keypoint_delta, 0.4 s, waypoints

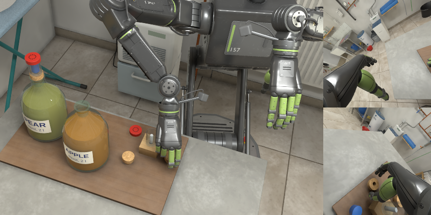R 99 981 681, 0 100 0, 8 0 -100, 59, tips 15 10 124, 24 84 125, 6 84 125, -10 40 66, -21 39 60. L 321 706 648, 0 100 0, 1 0 100, 96, tips 15 12 123, 21 -106 124, 4 -106 125, -13 -107 122, -28 -104 102. Camera 1033, 5 75 66, 100 -7 0

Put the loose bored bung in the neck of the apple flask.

R500512500500501504500500495t500500500i500501500m500500500r500500500l500500501 L500500500499500500499500500
